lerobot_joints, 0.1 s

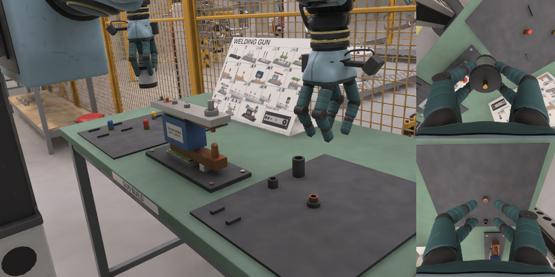R joints 68 89 -77 119 -95 83 30, 381 -384 166, 0 0 -100, -100 1 0, 27, tips 19 -22 131, 19 22 131, -19 22 131, -19 -22 131. L joints 103 64 -100 139 -85 88 124, 328 190 229, 1 1 -100, 65 76 1, 29, tips 19 22 130, 19 -23 131, -19 -23 131, -19 22 130. Torso joints 804. Base. Camera -129 -778 381, 52 79 -33, 81 -58 -9
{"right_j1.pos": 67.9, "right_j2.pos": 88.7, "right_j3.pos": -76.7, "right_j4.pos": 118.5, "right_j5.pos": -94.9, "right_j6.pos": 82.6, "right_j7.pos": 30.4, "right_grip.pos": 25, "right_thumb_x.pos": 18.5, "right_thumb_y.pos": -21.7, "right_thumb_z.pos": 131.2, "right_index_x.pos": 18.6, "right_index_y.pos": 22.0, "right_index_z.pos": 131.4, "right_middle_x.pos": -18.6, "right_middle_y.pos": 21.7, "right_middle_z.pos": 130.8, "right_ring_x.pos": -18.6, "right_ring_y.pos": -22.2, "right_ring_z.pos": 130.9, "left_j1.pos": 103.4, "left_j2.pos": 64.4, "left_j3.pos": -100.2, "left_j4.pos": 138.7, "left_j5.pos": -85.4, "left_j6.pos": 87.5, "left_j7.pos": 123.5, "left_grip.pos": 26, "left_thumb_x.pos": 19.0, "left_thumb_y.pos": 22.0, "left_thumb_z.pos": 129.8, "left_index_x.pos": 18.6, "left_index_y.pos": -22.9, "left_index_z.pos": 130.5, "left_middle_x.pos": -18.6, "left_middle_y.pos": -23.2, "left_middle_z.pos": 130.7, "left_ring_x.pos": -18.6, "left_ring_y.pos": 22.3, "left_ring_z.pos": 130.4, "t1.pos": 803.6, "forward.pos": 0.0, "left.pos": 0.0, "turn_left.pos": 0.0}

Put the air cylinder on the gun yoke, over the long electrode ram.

{"right_j1.pos": 67.8, "right_j2.pos": 88.7, "right_j3.pos": -76.8, "right_j4.pos": 118.5, "right_j5.pos": -94.8, "right_j6.pos": 82.5, "right_j7.pos": 30.3, "right_grip.pos": 25, "right_thumb_x.pos": 18.5, "right_thumb_y.pos": -21.7, "right_thumb_z.pos": 131.2, "right_index_x.pos": 18.6, "right_index_y.pos": 22.1, "right_index_z.pos": 131.3, "right_middle_x.pos": -18.6, "right_middle_y.pos": 21.8, "right_middle_z.pos": 130.8, "right_ring_x.pos": -18.6, "right_ring_y.pos": -22.3, "right_ring_z.pos": 130.8, "left_j1.pos": 103.3, "left_j2.pos": 43.8, "left_j3.pos": -97.2, "left_j4.pos": 133.5, "left_j5.pos": -82.0, "left_j6.pos": 85.2, "left_j7.pos": 140.5, "left_grip.pos": 12, "left_thumb_x.pos": 18.0, "left_thumb_y.pos": -1.6, "left_thumb_z.pos": 119.9, "left_index_x.pos": 18.6, "left_index_y.pos": 13.8, "left_index_z.pos": 110.7, "left_middle_x.pos": -18.6, "left_middle_y.pos": 14.8, "left_middle_z.pos": 109.7, "left_ring_x.pos": -18.6, "left_ring_y.pos": -13.7, "left_ring_z.pos": 110.5, "t1.pos": 803.8, "forward.pos": 0.0, "left.pos": -0.1, "turn_left.pos": 0.0}
